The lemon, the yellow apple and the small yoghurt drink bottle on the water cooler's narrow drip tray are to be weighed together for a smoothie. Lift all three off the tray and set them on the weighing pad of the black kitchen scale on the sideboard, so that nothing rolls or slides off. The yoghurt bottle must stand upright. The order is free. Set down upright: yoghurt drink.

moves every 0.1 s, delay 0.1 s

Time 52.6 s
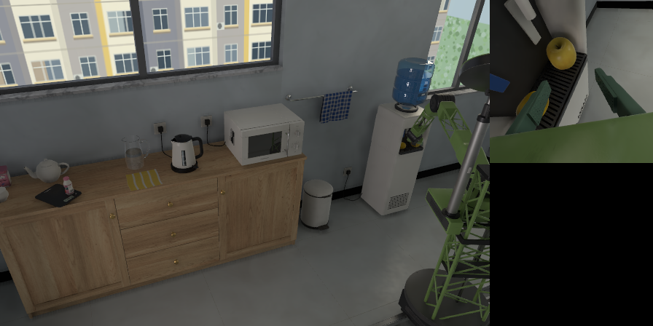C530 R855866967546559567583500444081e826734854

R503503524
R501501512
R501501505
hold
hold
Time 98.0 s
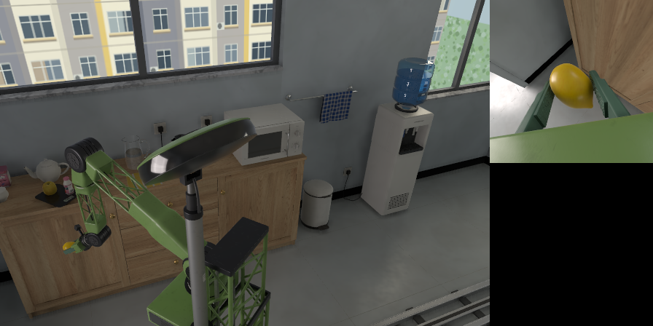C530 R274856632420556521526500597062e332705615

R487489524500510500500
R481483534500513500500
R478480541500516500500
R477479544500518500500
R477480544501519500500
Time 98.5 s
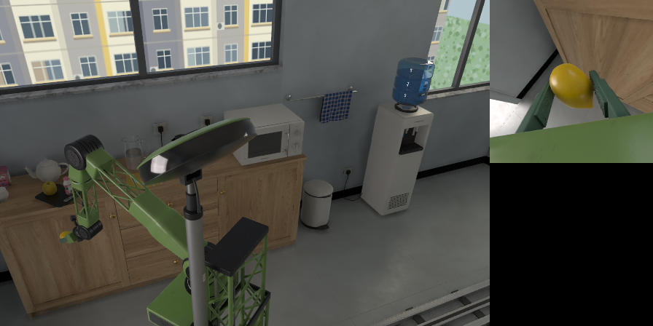C530 R265848649427556538546501589062e333700613

R477479545501519500500
R476478545500519500500
R477479544500519500500
R478479542501519500500
R479481539501517500500
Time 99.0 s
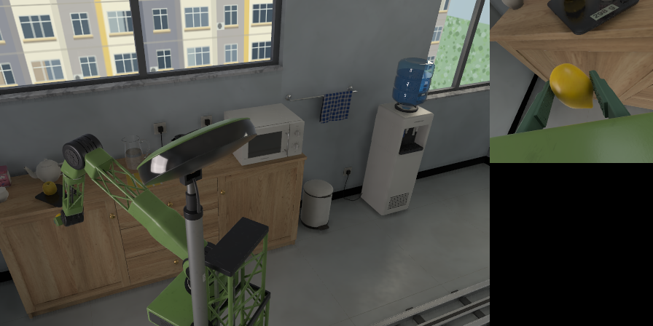C530 R252837673444556561574500567062e333698610

R480481537500516500500
R481482536500516500500
R482483536501515500500
R482484536501515500500
R481485537500515500500
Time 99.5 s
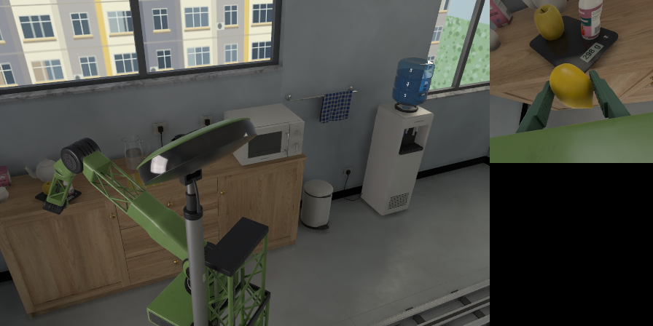C530 R242828693465556575591500542062e330703610

R479487538500514500500
R478494539501512500500
R479500537501509500500
R482509530
R486515522
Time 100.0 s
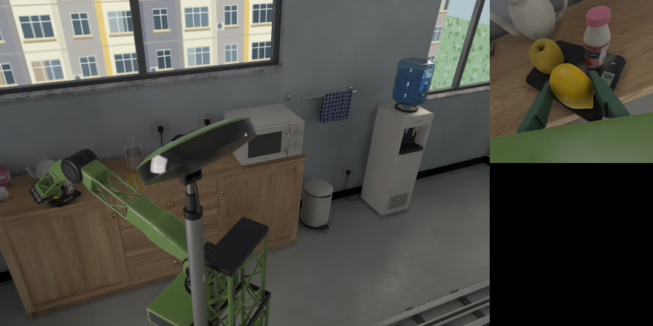C530 R230824713482557581598500521062e324719616

R492516512
R498513504
R500506501
R500502500
hold
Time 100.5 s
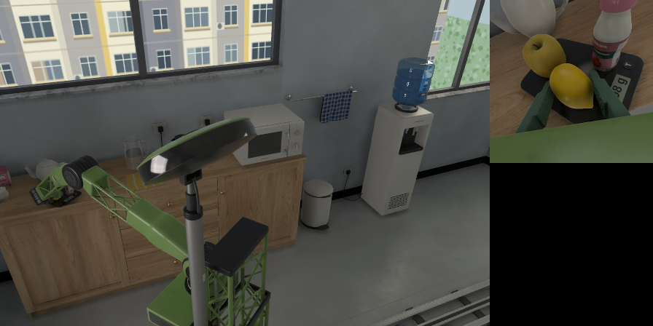C530 R227831718482556581598500522062e322730619

hold
hold
R500500500500500500513
hold
hold
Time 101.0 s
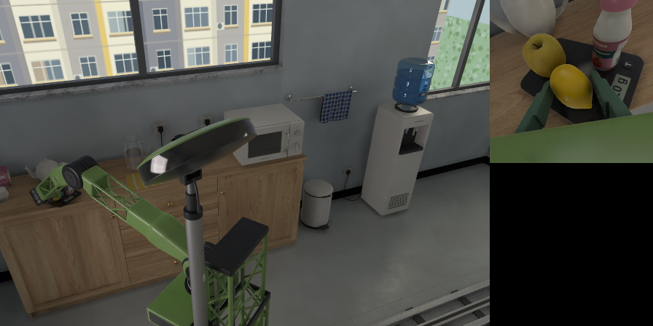C530 R227831717482556581598500522069e322730619

hold
hold
R501497495
R503491487
R505484478
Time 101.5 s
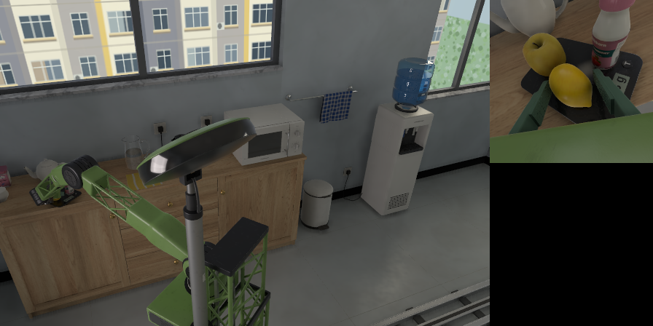C530 R228830716482556581598500522075e322729619

R508480472499500500500
R512479470495500499500
R516477470490500497500
R519479474486501497500
R520482478484501497500
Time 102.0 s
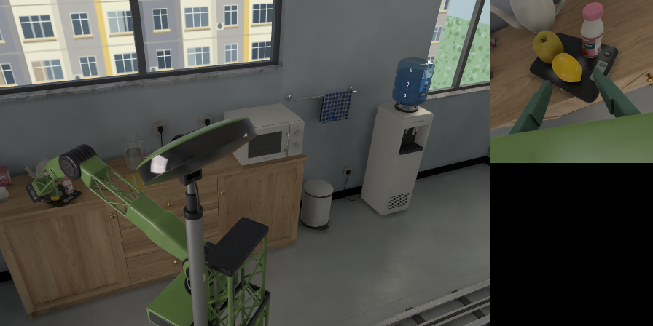C530 R234819701483564575598500522075e326711611

R521485481483500496500
R521485482482500496500
R520485482483500496500
R519486483484500496500
R516489486486500497500
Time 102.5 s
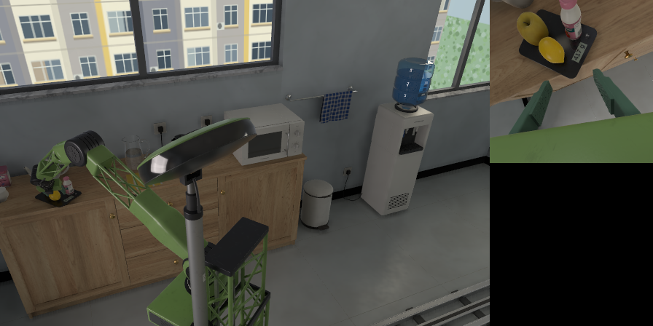C530 R245810690488584553598500522075e336694610

R511491490490500498500
R506495493494500499500
hold
R501500500
hold
